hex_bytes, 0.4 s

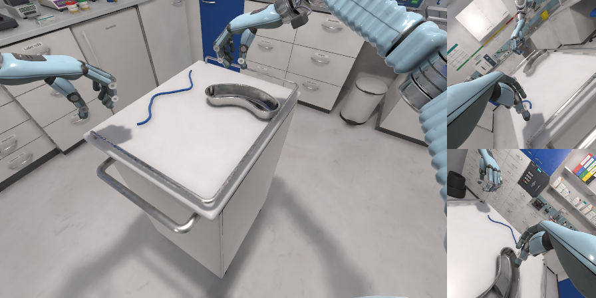R 34 268 553, 0 100 0, -92 0 39, 29, tips 16 66 126, 25 112 127, 7 112 127, -12 113 122, -27 115 107. L -293 287 380, 0 100 1, -68 0 -73, 39, tips 16 -61 127, 25 -117 127, 7 -117 127, -11 -118 122, -28 -120 106. Camera 1337, 0 75 66, 100 0 0

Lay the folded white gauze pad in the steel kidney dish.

done
